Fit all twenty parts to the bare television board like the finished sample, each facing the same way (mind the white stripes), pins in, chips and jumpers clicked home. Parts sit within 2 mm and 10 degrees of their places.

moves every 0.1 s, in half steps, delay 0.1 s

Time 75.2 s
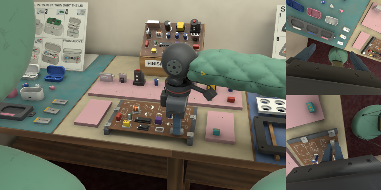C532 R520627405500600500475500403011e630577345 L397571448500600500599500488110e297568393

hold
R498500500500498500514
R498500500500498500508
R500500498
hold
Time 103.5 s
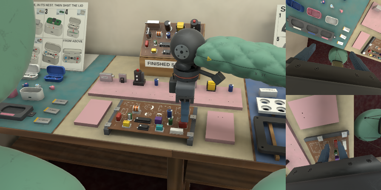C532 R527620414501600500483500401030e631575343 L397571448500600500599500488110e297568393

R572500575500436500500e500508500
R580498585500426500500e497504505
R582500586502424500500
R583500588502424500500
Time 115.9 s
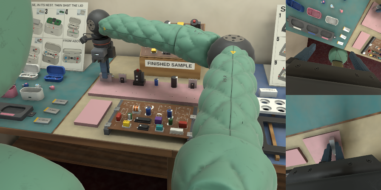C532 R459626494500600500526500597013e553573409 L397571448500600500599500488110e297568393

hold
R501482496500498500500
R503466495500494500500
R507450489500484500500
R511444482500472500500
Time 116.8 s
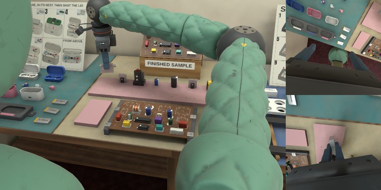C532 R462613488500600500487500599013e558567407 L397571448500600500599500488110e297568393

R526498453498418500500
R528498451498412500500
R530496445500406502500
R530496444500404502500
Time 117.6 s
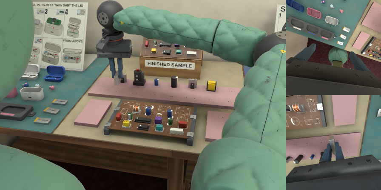C532 R475613466501600500400501503013e579568398 L397571448500600500599500488110e297568393

R529502447498406500500
R529506449498408500500
R526510453500416500500
R523512456500424500500
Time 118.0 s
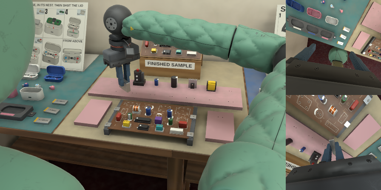C532 R481614455500600500423501436013e588571391 L397571448500600500599500488110e297568393

R520514462498432500500
R518514467498442500500e520514486
R515512473500454502500e515512489
R512510478500466502500e510512494
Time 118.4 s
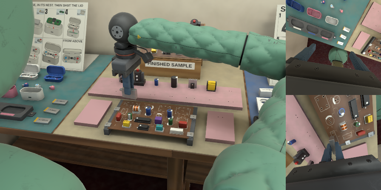C532 R485618447500600500463500407013e594573387 L397570448500600500599500488110e297568393

R510510486500480500500
R503502495500492500500
hold
R500498498
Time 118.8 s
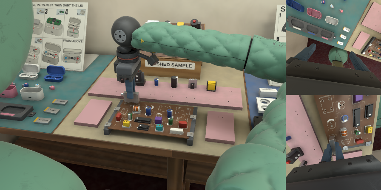C532 R486620445500600500475500403013e597574385 L397571448500600500599500488110e297567393

hold
hold
R503500497
R503502497500498500500
R500506498
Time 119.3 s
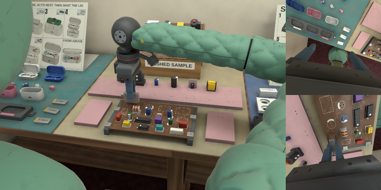C532 R486620445500600500475500403013e597574385 L397571448500600500599500488110e297567393

R500510498
R500508498
R502504499
R500502498
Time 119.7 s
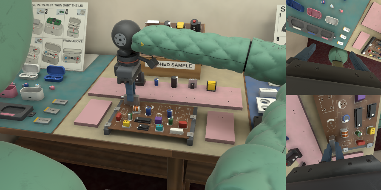C532 R486623445500600500476500403013e597576385 L397571448500600500599500488110e297567393

hold
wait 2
R503500497500500500515
R503500497500500500508
hold
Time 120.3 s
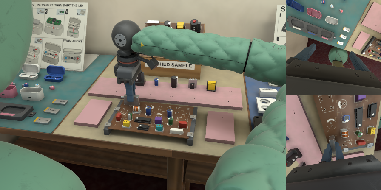C532 R486623445500600500476500403014e597576385 L397571448500600500599500488110e297567393

R500496498
hold
hold
hold
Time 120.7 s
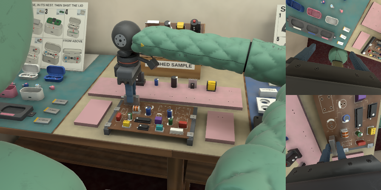C532 R486623445500600500476500403021e597576385 L397571448500600500599500488110e297567393

hold
R500484498
R502470499
R504462501
R508464508500500500509
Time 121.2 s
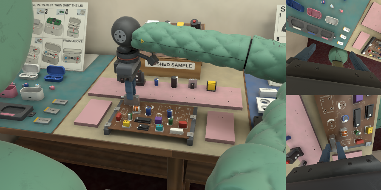C532 R486619445500600500476500403021e597574385 L397571448500600500599500488110e297567393

R522480530
R534500554
R548510573
R555512586
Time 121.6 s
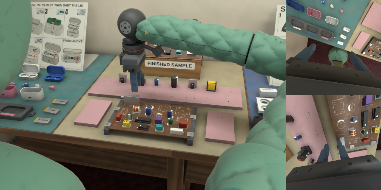C532 R492617454500600500476500403030e597573385 L397571448500600500599500488110e297567393

R560514593
R558514590e482506516
R549512576502502499500
R541510561
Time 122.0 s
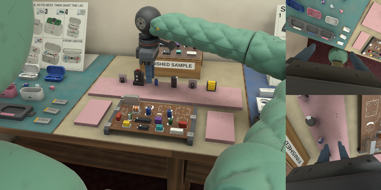C532 R504620474500600499476499403030e595574386 L397571448500600500599500488110e297567393

R526508537
R513504515502500500500
R505500503
hold
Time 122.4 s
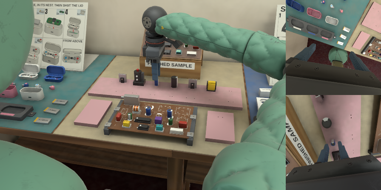C532 R509623482500600500475500403030e594575388 L397571448500600500599500488110e297567393

hold
hold
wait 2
R502502499
R500510498
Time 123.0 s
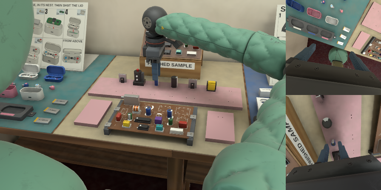C532 R509623482500600500475500403030e594575388 L397571448500600500599500488110e297567393

R500516498
R500516498
R500512498
R500508498
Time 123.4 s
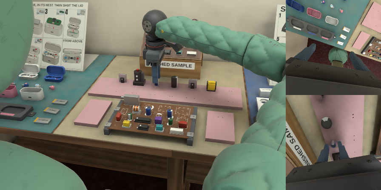C532 R508626482500600500475500403030e594577388 L397571448500600500599500488110e297567393

hold
hold
R503498497500500500470
hold
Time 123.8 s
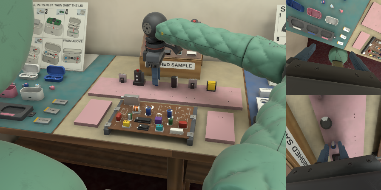C532 R508627482500600500475500403030e593577388 L397571448500600500599500488110e297567393

hold
R500496498
hold
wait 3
R500490498
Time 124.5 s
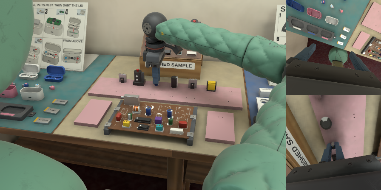C532 R508627482500600500475500403014e593577388 L397571448500600500599500488110e297567393

R501480494500498500500
R502468482500488500500
R501462463500472500500
R501462438500452500500
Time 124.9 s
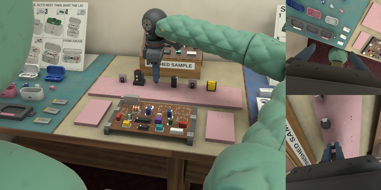C532 R508623479500600500482500402014e594576387 L397571448500600500599500488110e297567393

R502468416500432500500
R501480395500416500500
R500490383498406501500
R499496376498400501500e543504457 Le508506508
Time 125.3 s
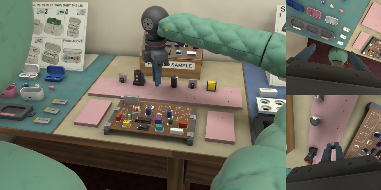C532 R508618460500600501536501407014e603574380 L397571448500600500599500488110e297567393

R501498379498402500500
R500500389498410500500
R498504405498422500500
R501510430498442500500
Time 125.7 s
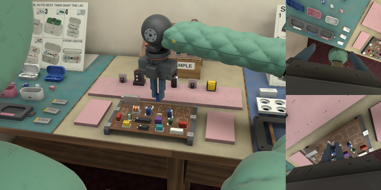C532 R508618435500600501588501453014e613574369 L397571448500600500599500488110e297568393

R501514453498462500500
R500516475498482500500
R500512492
R500506498
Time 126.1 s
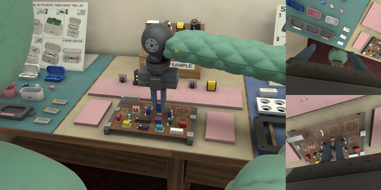C532 R508621427500600500597500475014e617576365 L397571448500600500599500488110e297568393

R500500498
hold
hold
R500500498
R500504498
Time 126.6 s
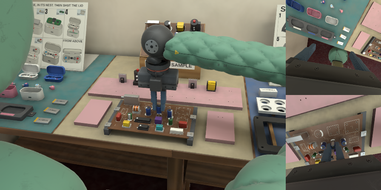C532 R508622427500600500597500475014e617577365 L397571448500600500599500488110e297568393

R500508498
R500508498
R500508498
R500506498
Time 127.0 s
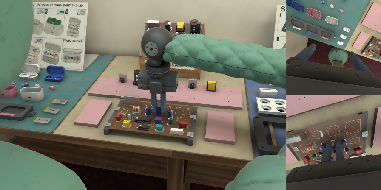C532 R508623427500600500597500475014e617578365 L397571448500600500599500488110e297568393

hold
hold
R500498498502500500514
R500498498500500500508
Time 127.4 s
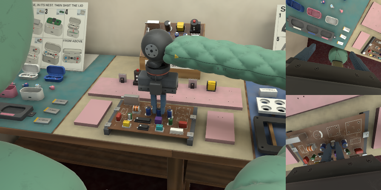C532 R508624427500600500597500475014e617578365 L397571448500600500599500488110e297568393

hold
hold
hold
hold
R502484499
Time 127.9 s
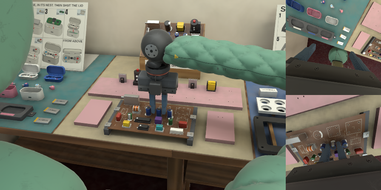C532 R508625427500600500597500475022e617578365 L397571448500600500599500488110e297568393

R504470501502502500500e499484504
R510464509502512500500
R517464523500524500500
R531474543500542500500
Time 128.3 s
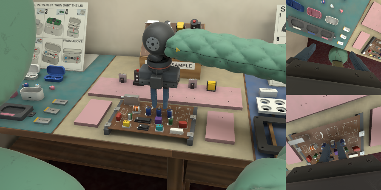C532 R509619429500600501595500469022e617575364 L397571448500600500599500488110e297569393

R547492561500560500500
R559500578500574500500
R565502588500582500500
R567502590502586500500e491502512
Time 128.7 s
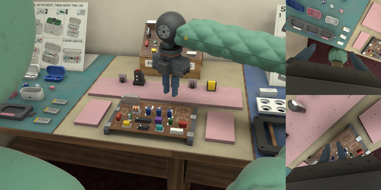C532 R520617444500600500569500428022e617574364 L397571448500600500599500488110e297569393

R568504591502590500500e486500517
R567504588502588500500e482504522
R562506583502582500500e480510524
R551502570502568499500e477504527
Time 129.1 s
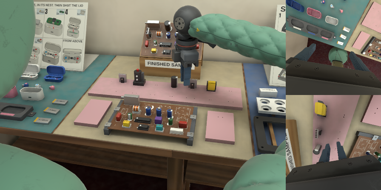C532 R534619464500600500510500400022e615574366 L397571448500600500599500488110e297568393

R539504551500550498500e480504522
R523500530502530500500
R512500511502514500500
hold
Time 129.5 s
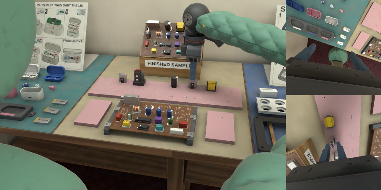C532 R542620474499600500477500403022e613574369 L397571448500600500599500488110e297568393

R500498498
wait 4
R499496498
hold
hold
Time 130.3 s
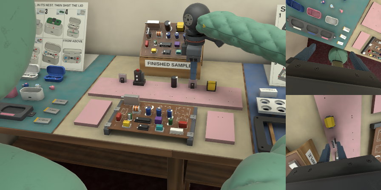C532 R542620474500600500476500403022e613574369 L397571448500600500599500488110e297568393

hold
R500504498
R500510498
R500516498500502500500
R500516498
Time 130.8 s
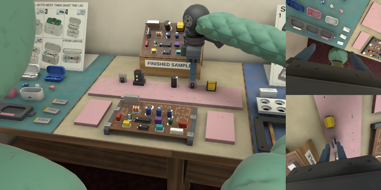C532 R542621474500600500476500403022e613575369 L397571448500600500599500488110e297568393

R500512498
R500506498
hold
hold
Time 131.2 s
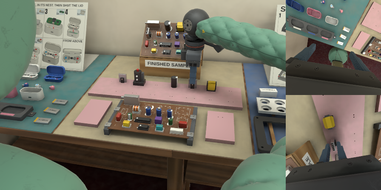C532 R542624474500600500475500403022e613576369 L397571448500600500599500488110e297568393

R500496498500500500478
hold
hold
hold
